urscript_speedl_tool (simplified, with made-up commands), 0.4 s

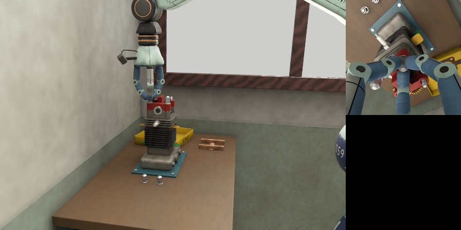R -70 179 942, 1 100 0, -16 0 99, 8, tips 0 -11 147, 10 6 146, -11 6 146. Base. Camera 411, 0 25 97, 100 -1 0

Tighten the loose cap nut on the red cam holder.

speedl(in_tool([0.000, 0.001, 0.000, 0.00, 0.01, 1.82]), a=5)
rq_move(236)
set_thumb([0.000, 0.012, -0.010])
set_index([-0.015, -0.009, -0.016])
set_middle([0.014, -0.009, -0.015])
set_base([0.000, 0.000, 0.000])
